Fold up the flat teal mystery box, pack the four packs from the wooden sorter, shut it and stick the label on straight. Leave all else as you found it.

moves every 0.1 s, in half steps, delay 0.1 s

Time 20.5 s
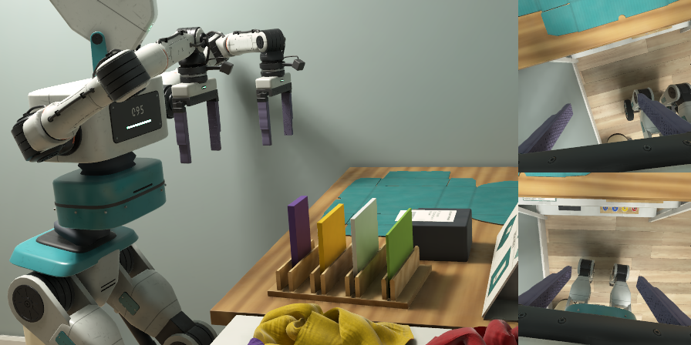C513 R458598710500600500454500411128e429540641 L505606788500600500455500411128e464546851

hold
B504500495
B513500483
B526499467
R503502497 L503502497 B538498452
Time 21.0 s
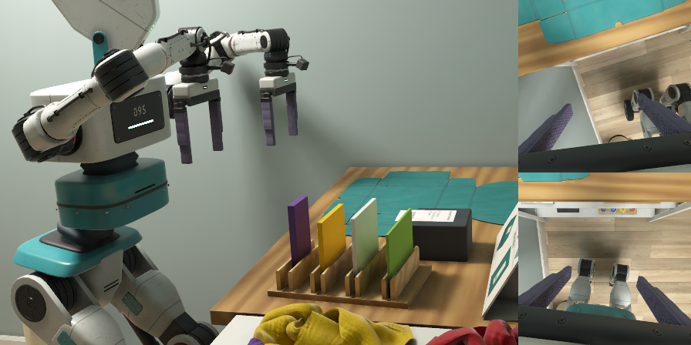C513 R460597706500600500451500413128e429540639 L509606782500600500452500412128e469546848

B546498441
L501500496 B551497435
R499500499 B551497434
B548497437
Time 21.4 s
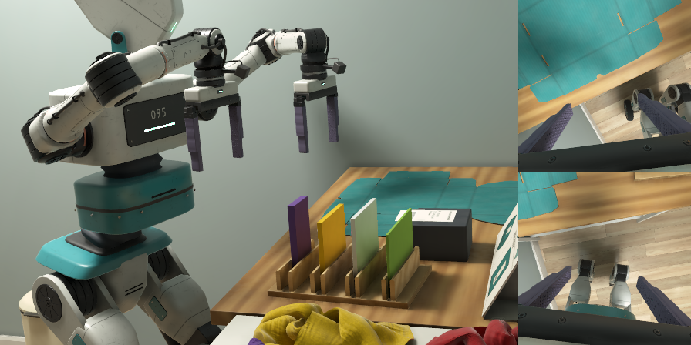C513 R470598682500600500436500423128e427540623 L533607747500600500436500423128e502545822

B542498445
B534498457
L500500503 B522499472
R500498503 B509500488
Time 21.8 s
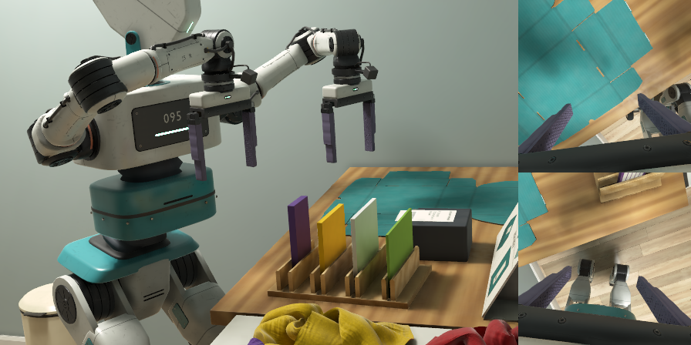C513 R475598660500600501425500434128e423540608 L547607715500600500425500434128e531545791

L497498506 B501500504
L499498504 B499500517
B501500529
B502500540
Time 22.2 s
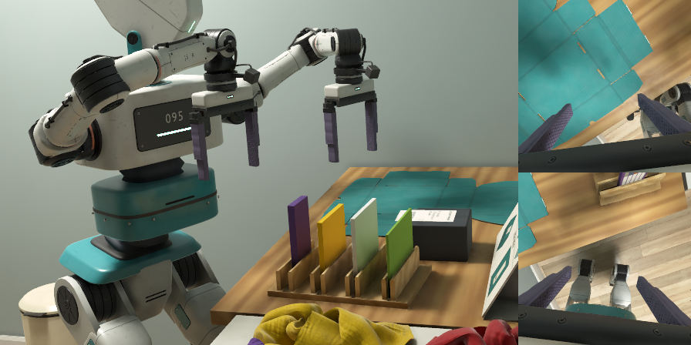C513 R476598661500600500426501433128e424540606 L547606718500600500427500432128e532546789

R501502501 L500502503 B503500550
B503500558
R501500501 B504500565
B504501570
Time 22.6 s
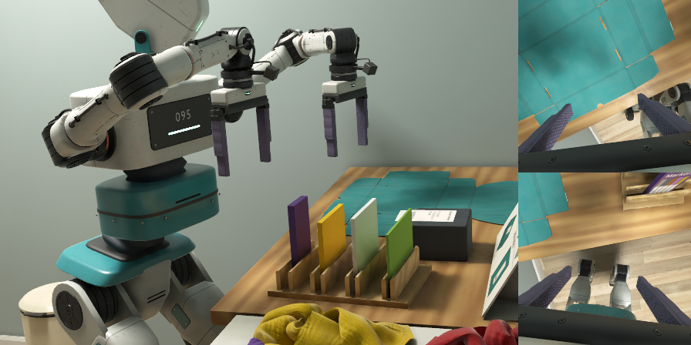C513 R485598670500600500438500421128e441540607 L546607737500600500439500421128e520546805

B504501574
B504500575
B504500574
L500498500 B503500571
